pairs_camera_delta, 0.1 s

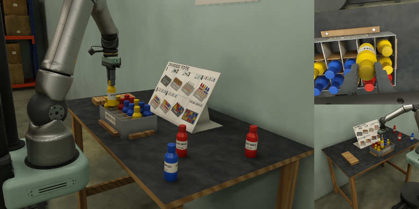R -213 -104 1303, -1 96 28, -52 -25 82, 26. Base. Camera 482, 1 -96 -28

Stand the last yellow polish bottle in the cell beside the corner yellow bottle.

position x=+0 y=+5 z=+1 rotation rx=+0.1 ry=+0.0 rz=+0.0 grip=-26 | base forward=+0 left=+0 turn_left=+0.0
